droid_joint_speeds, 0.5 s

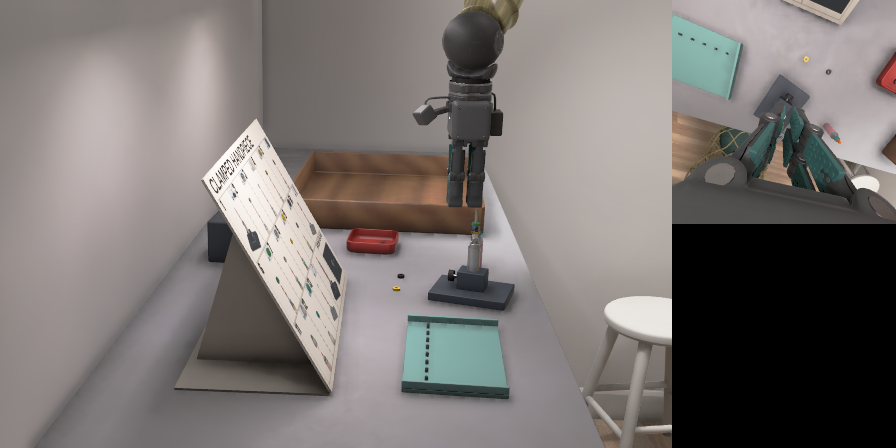R joints 146 46 21 122 -67 -56 60, 608 -320 168, -1 -1 -100, -24 -97 1, 10. Torso joints 645. Camera 1080 919 497, -21 -94 -28, -98 21 2

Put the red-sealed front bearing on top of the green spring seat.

[-0.01, 0.00, -0.01, 0.01, -0.02, 0.02, 0.01, 0.93, 0.000]
